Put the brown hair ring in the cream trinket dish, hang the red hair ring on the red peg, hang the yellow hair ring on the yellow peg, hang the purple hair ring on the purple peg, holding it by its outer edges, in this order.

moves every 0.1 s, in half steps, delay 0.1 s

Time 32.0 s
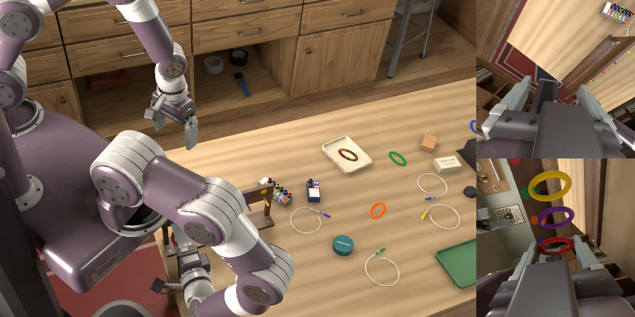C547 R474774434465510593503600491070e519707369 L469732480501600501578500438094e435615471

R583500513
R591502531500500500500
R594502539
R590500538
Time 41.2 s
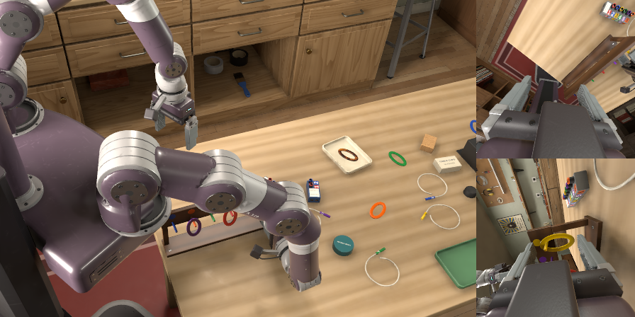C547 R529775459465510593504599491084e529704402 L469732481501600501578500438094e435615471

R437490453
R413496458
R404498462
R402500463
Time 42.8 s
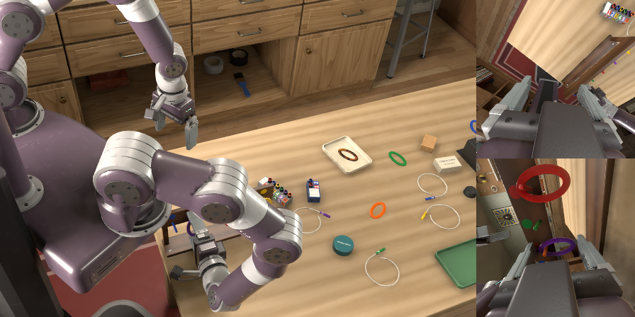C547 R480777447464510593504599491084e525709390 L469732481501600501578500438094e435615471

hold
R500502500500500500483
hold
hold
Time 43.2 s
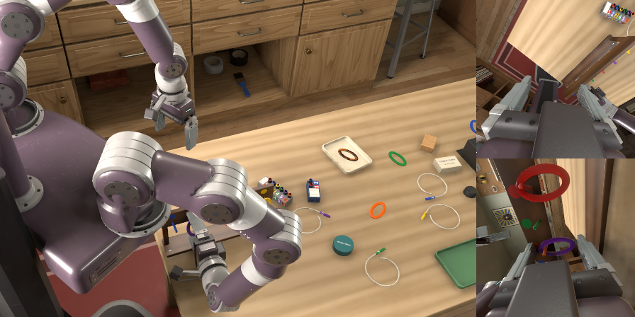C547 R481777447464510593504600491070e525709390 L469732481501600501578500438094e435615471

hold
hold
R497502499500500500496
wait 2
R498492496
R502484490
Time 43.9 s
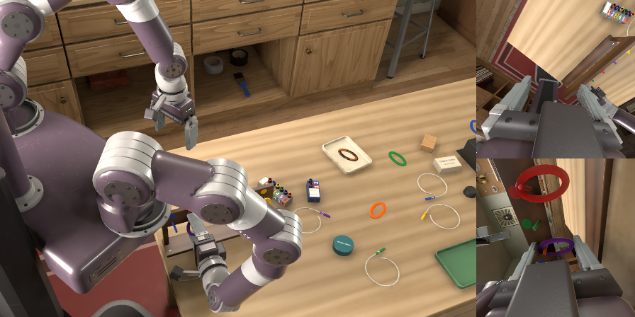C547 R481776446464510593504599491070e525708389 L469732481501600501578500438094e435615471

R510484472
R521490457
R544494464
R566496486
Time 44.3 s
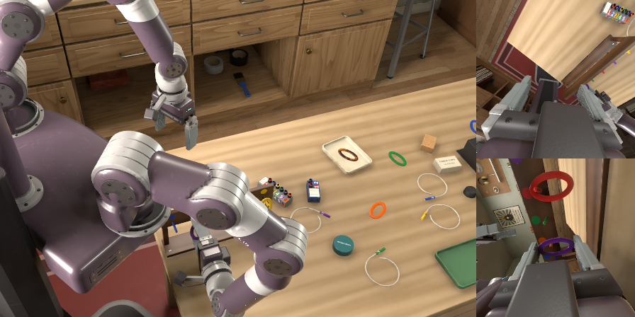C547 R486773439464510593504599491070e526704380 L469732480501600501578500438094e435615471

R583500511
R590502529
R593502537
R590502538
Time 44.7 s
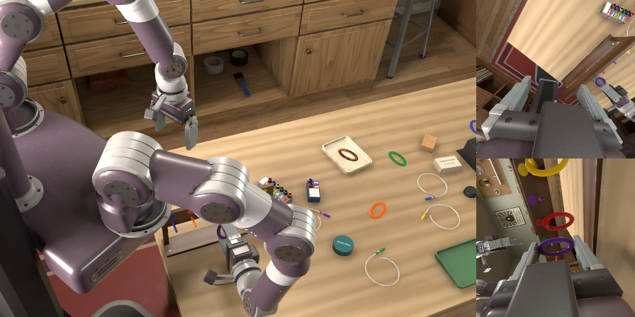C547 R505773444463510592504599490070e530700389 L469732481501600501578500438094e435615471

R576502536
R559502532500504500500
R533502527
R512504523
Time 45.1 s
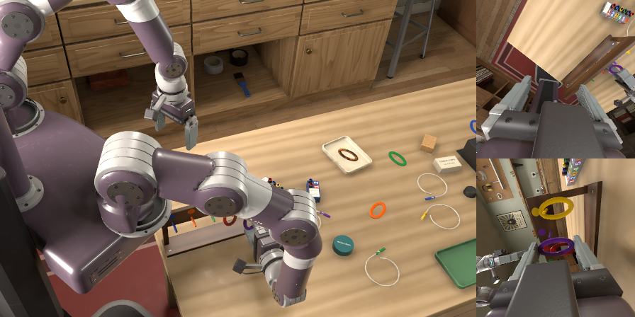C547 R518773451464510593503599491070e531701397 L469732481501600501578500438094e435615471

hold
R497502503
hold
hold
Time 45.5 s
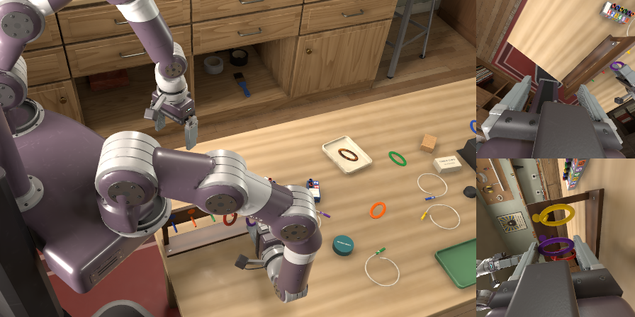C547 R518773453464510593503599491070e531701398 L469732481501600501578500438094e435615471

R495502509
R491504521
R487508531
R484512535
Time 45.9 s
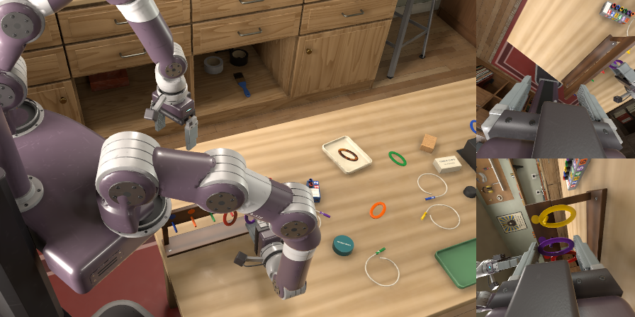C547 R517774457464510593503600491070e530701402 L469732481501600501578500438094e435615471

R488516524
R493518509
R496512502
hold
